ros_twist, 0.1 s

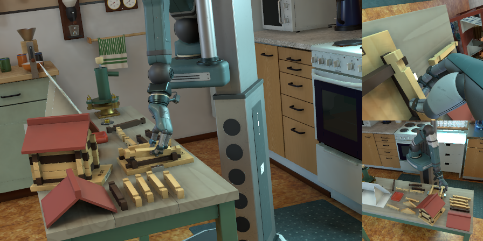R 69 434 58, 47 12 -87, -68 68 -27, 12, tips 16 33 124, 23 61 125, 7 59 125. Base. Camera -647 1902 550, 37 -89 -24, -93 -36 -11

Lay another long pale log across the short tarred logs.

twist: {linear: {x: 0.000, y: 0.003, z: -0.032}, angular: {x: 0.00, y: 0.00, z: 0.00}}
gripper: {position: 0.000}
thumb: {thumb_x: 0.000, thumb_y: 0.000, thumb_z: 0.000}
index: {index_x: 0.000, index_y: 0.000, index_z: 0.000}
middle: {middle_x: 0.000, middle_y: 0.000, middle_z: 0.000}
cmd_vel: {linear: {x: 0.000, y: 0.000}, angular: {z: 0.00}}
